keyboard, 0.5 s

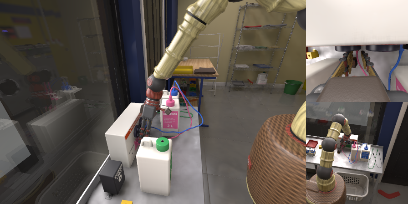R -62 463 548, -25 95 -20, 23 25 94, 28. Camera 539, -2 44 90, 100 5 0

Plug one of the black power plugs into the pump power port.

> d27 r109 w13 i6 l2
